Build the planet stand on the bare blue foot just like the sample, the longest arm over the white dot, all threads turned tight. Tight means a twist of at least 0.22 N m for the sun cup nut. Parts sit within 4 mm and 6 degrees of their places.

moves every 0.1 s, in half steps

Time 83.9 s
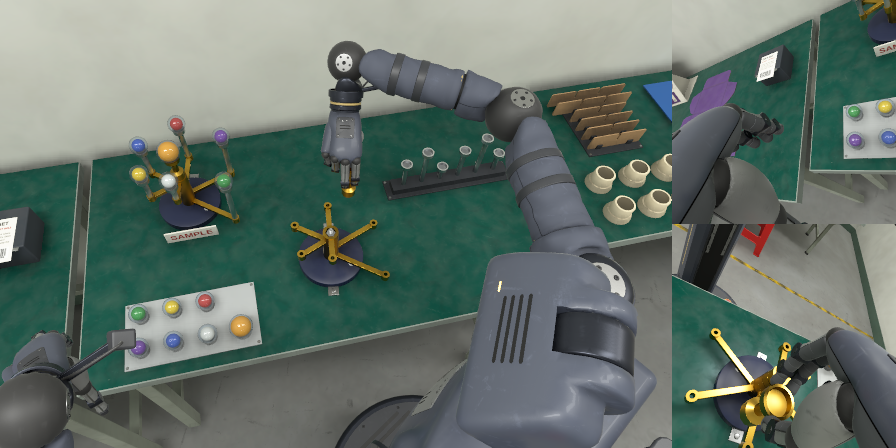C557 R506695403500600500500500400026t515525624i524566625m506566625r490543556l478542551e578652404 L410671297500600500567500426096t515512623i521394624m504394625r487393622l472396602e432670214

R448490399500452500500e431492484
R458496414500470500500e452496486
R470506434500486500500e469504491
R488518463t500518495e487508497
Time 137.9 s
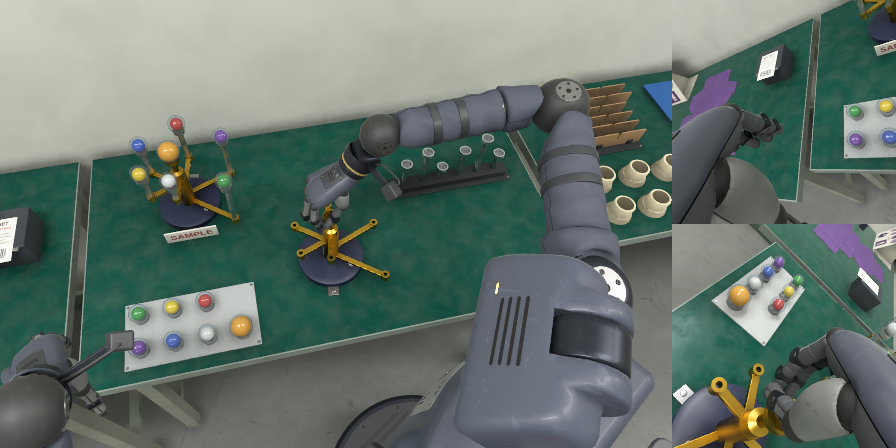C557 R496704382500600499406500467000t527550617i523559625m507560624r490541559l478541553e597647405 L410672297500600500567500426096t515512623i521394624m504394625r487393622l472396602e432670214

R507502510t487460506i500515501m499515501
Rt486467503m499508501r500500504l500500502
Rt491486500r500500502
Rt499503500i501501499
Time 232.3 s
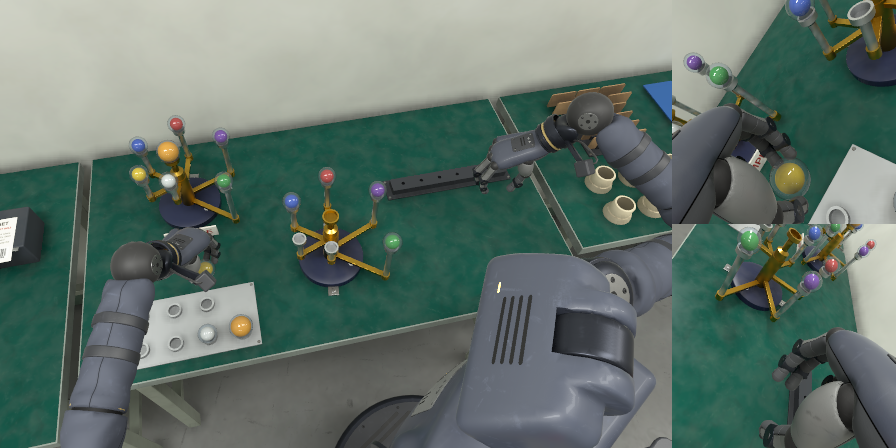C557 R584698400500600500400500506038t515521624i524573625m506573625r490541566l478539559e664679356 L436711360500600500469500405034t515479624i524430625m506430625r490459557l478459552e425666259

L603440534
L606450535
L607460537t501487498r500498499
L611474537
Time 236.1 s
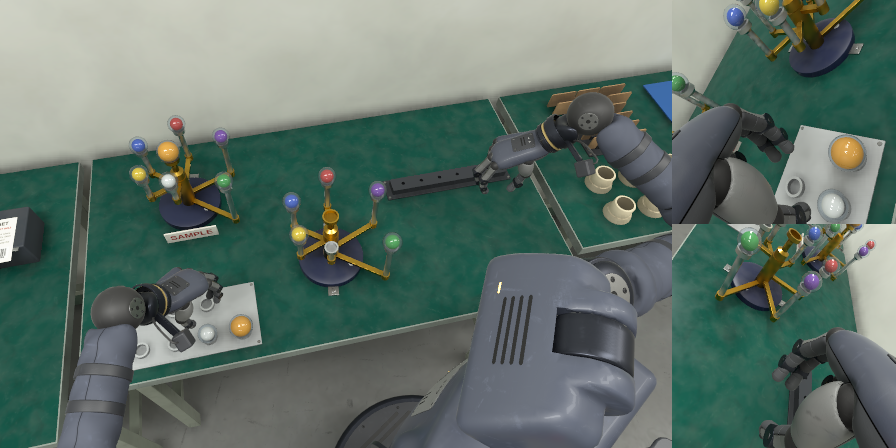C557 R584698400500600500400500506038t515521624i524573625m506573625r490541566l478539559e664679356 L437716340500600500448500415048t515484625i524422626m506422625r490460566l479461560e425671242

L466584473e504524487
L482562487501504502500
L494532497
hold
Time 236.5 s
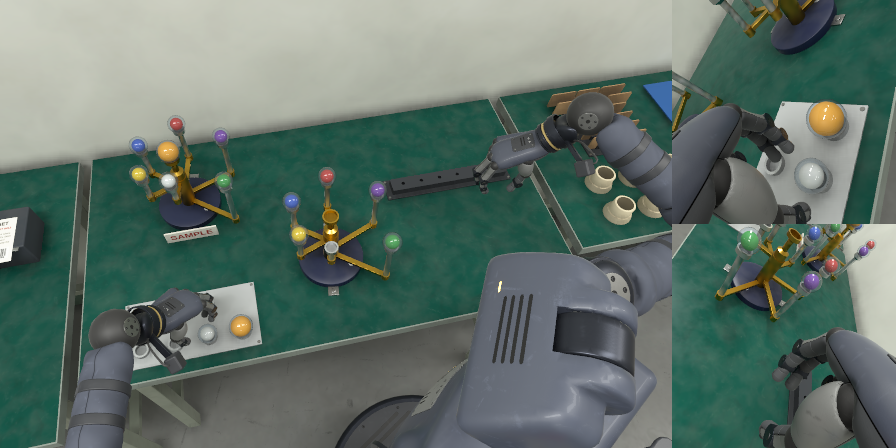C557 R584698400500600500400500506038t515521624i524573625m506573625r490541566l478539559e664679356 L431730336500600500445500417048t515484625i524422626m506422625r490460566l479461560e426675239

hold
L502498499
hold
hold
L507514505
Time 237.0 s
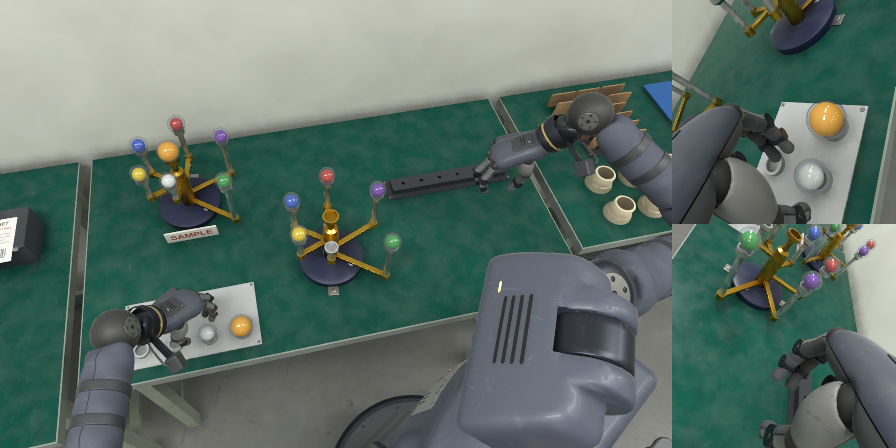C557 R584698400500600500400500506038t515521624i524573625m506573625r490541566l478539559e664679356 L432730336500600500445500417048t515484625i524422626m506422625r490460566l479461560e426675239

L514528509
L511536508
L505538504t500495500i500505500m500504500
L503536501m500505500
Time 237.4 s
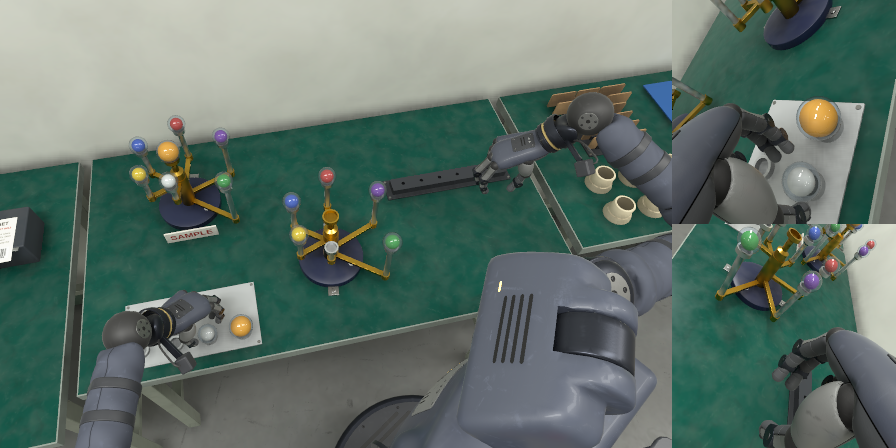C557 R584698400500600500400500506038t515521624i524573625m506573625r490541566l478539559e664679356 L434737337500600500445500417046t515484625i524423626m506423625r490460566l479461560e426678241

L501530497t500495500i500505500m500505500
L499516498t500495500i500506500m500505500
Lt500501500i500506500m500505500
Li500501500m500505500
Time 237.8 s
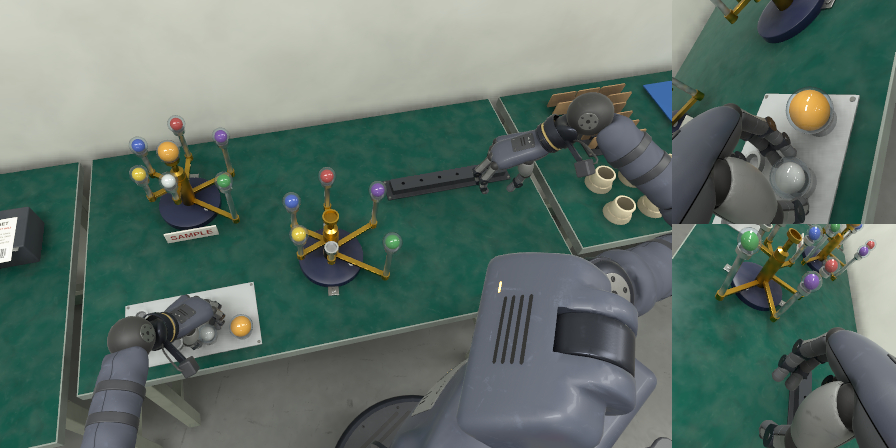C557 R584698400500600500400500506038t515521624i524573625m506573625r490541566l478539559e664679356 L434741337500600500445500417036t515480625i524429626m506429626r490460566l479461560e426680241

Lt500495499i499502499m500501499l500500499
Lt501489498i499503499m500501499r500499498l500500498
Lt501487498i499505499m500503499r500500497l501500497
L500500500m500504499r500500497
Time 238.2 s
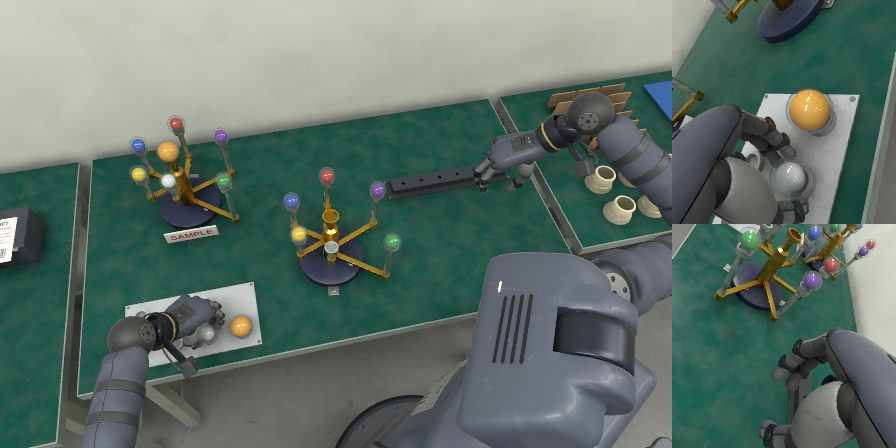C557 R584698400500600500400500506038t515521624i524573625m506573625r490541566l478539559e664679356 L434741337500600500445500417035t515479624i524429625m506429625r490460564l479461558e426680241

Li500506499r500500497l501499497
L501496502m500505498r500500497
L500472500r500500497l500500498
L503442501t501489498r500500497l500500498
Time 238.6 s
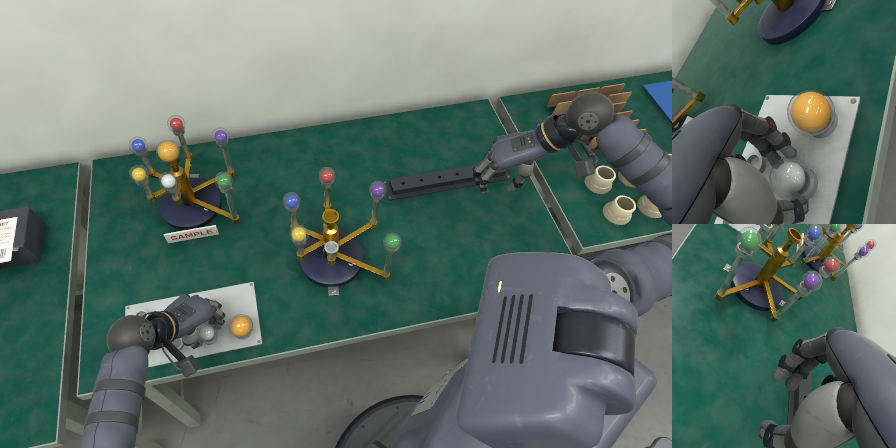C557 R584698400500600500400500506038t515521624i524573625m506573625r490541566l478539559e664679356 L434738337500600500445500417034t515479624i524429626m506430625r490460561l479460555e426679241

L512412498t501488498i499506499l500500498e494462492
L528394497r500499497l500499498e494456492
L546394497497502499500l500499498e495456494
L563404499497504499500
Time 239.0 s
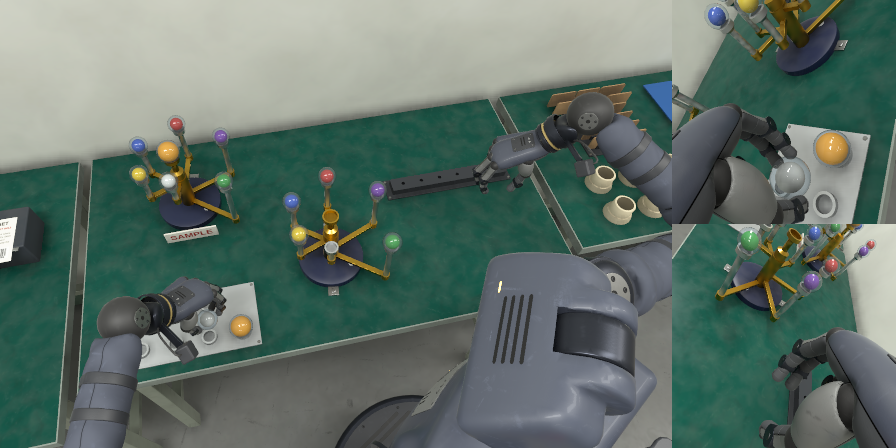C557 R584698400500600500400500506038t515521624i524573625m506573625r490541566l478539559e664679356 L438720337500600500445500417034t515478624i524429626m506430625r491459558l479459553e425670240

L579416504500506500500r499499499l500499499
L591430511500510500500
L599444521499514498500
L604456532499514498500r500498499
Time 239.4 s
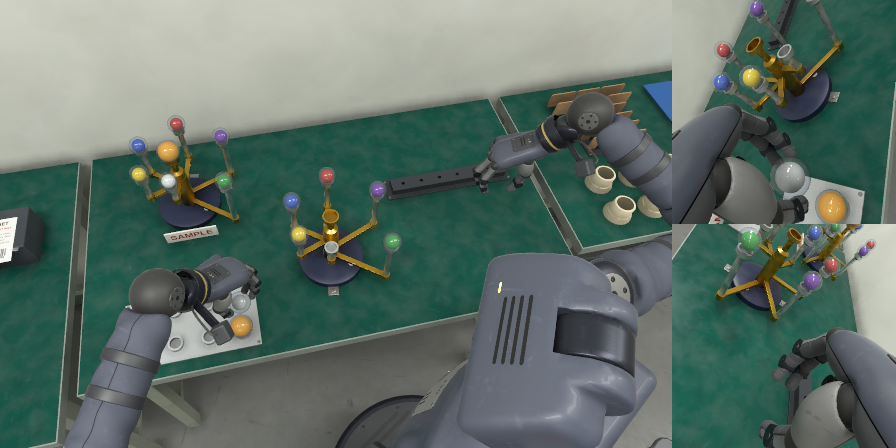C557 R584698400500600500400500506038t515521624i524573625m506573625r490541566l478539559e664679356 L456703338499600500440499420034t515478624i524429626m506430625r490458556l478458551e424665246

L604470545500512500500e502480582
L600478554500512500500e508480595
L597486565499514498500e518486604
L590494573501514497500e527490608
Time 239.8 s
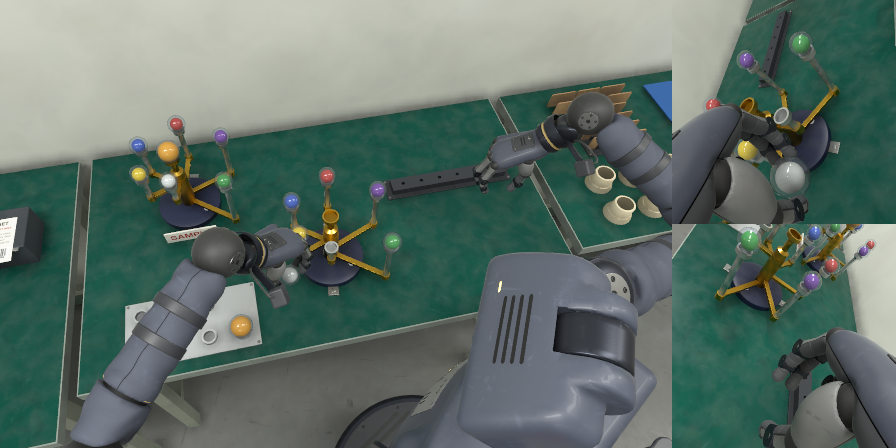C557 R584698400500600500400500506038t515521624i524573625m506573625r490541566l478539559e664679356 L482696351500600499431499428034t515478624i524429626m506430625r490457556l478458551e426661267

L580504580502512499500
L569510581503510501500
L546518564500506500500
L526524541
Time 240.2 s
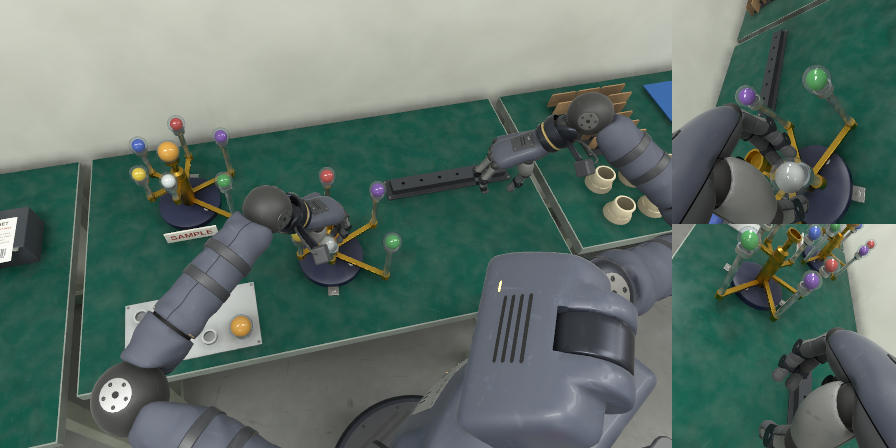C557 R584698400500600500400500506038t515521624i524573625m506573625r490541566l478539559e664679356 L496698366500600499426499433034t515478624i524429626m506430625r490457556l478458551e434661288

L509528518
L500528504t500491498i499505499m500504499
L497518499t500497500i500502500m500501500
Lt500501500i500499500m500499500
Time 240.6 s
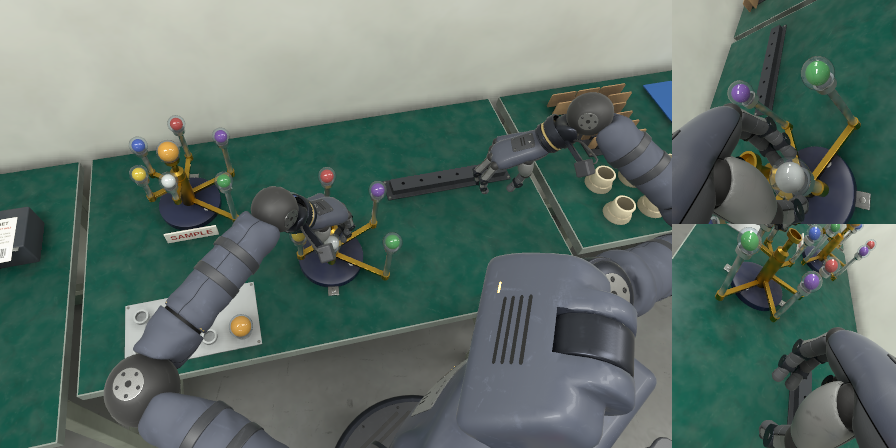C557 R584698400500600500400500506038t515521624i524573625m506573625r490541566l478539559e664679356 L498704370500600499425499433035t515479624i524429626m506429625r490457556l478458551e436664290

Lt500502500i500498500m500498500
Lt500503500i500496500m500497500
Lt500504500i500496500m500496500
Lt500504500i500495500m500495500r500502504l501502502
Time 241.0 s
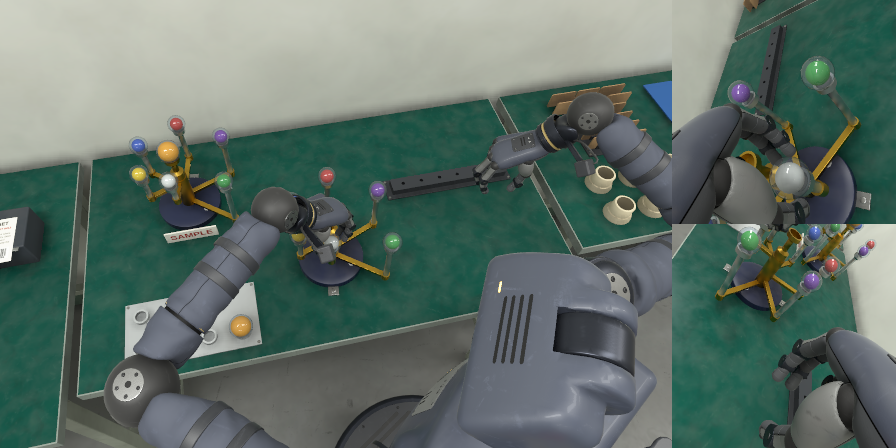C557 R584698400500600500400500506038t515521624i524573625m506573625r490541566l478539559e664679356 L498704370500600499425499433040t515481625i524426626m506427625r490457556l478458551e436664290

Ll500501502
Lt500501500r500502507l500502505
Lr500500504
Lr500500502
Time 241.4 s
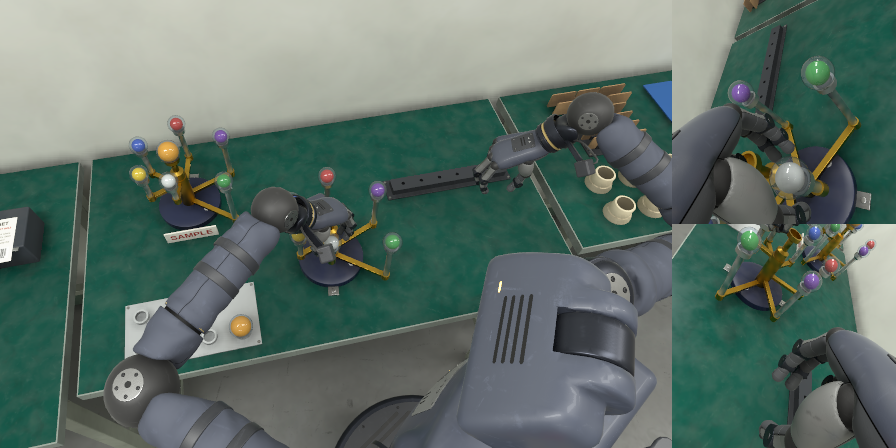C557 R584698400500600500400500506038t515521624i524573625m506573625r490541566l478539559e664679356 L498704370500600499425499433048t515485625i524422626m506422625r490459562l478460556e436664290

Lr500500502l500500502
hold
Lr500500502l501500502
Lr500500502
L500496500l501500501
L500476500l500500501
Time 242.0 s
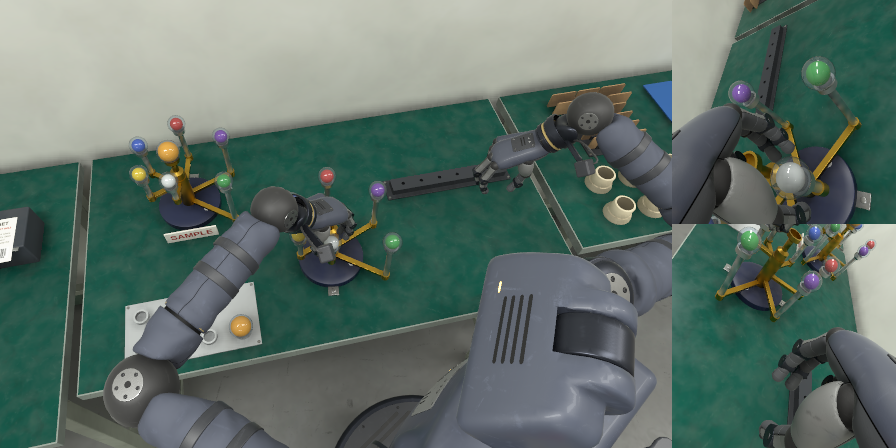C557 R584698400500600500400500506038t515521624i524573625m506573625r490541566l478539559e664679356 L498703370500600499425499433048t515485625i524422626m506422625r490459566l479461559e436664290

Re500498500 L497454499t500504500i499496500m500496500e500470500
L486448491t500505500m500495500
L471454479i500496500
L442466462
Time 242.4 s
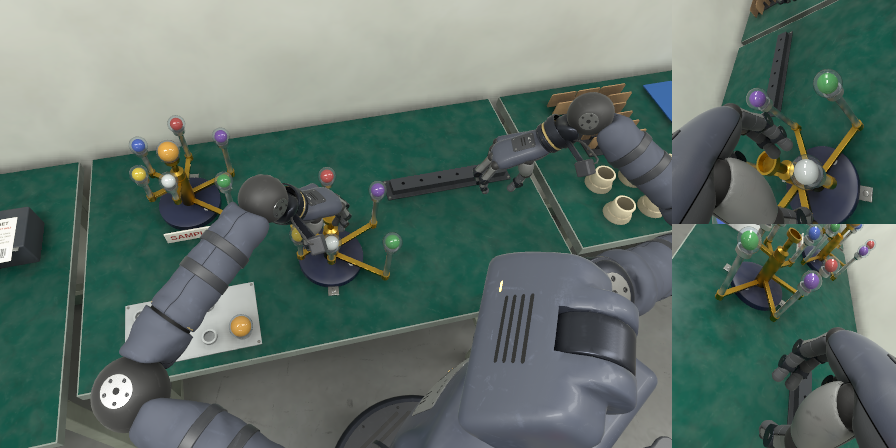C557 R584699400500600500400500506038t515521624i524573625m506573625r490541566l478539559e664679356 L495693368500600499425499433056t515489625i523418626m506418625r490459566l478461559e434659288

L414482447
L403508440e465514415
L405530439e470522412
L412548444e478530419
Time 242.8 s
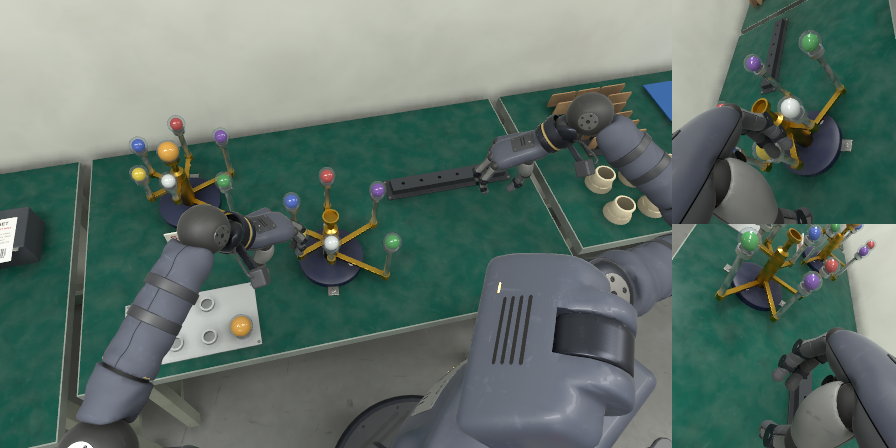C557 R584699400500600500400500506038t515521624i524573625m506573625r490541566l478539559e664679356 L472696354500600500426500433057t515489625i524417626m506417625r490459566l478461559e427662270

L418562450e485538422
L425574455e491538430
L433584458e496536439
L443592464e500538453
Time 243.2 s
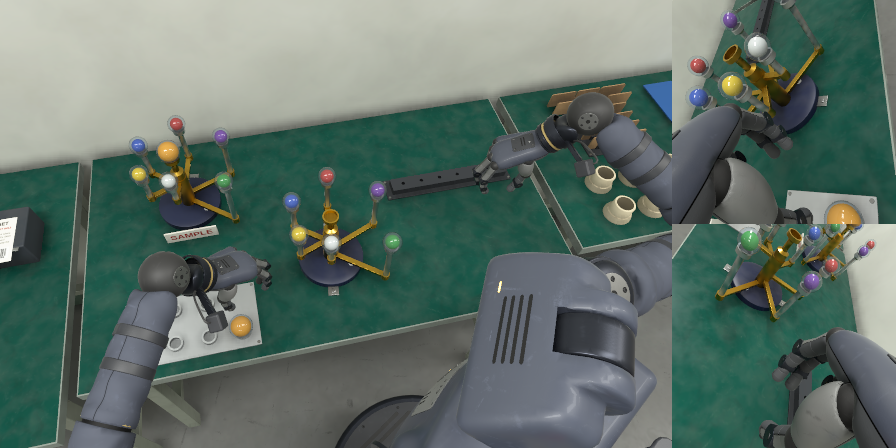C557 R584698400500600500400500506038t515521624i524573625m506573625r490541566l478539559e664679356 L458710345500600500425500433057t515489625i524417626m506417625r490459566l478461559e425670254

L454596472e503538462
L471578483e503526476
L486556491
L495528496
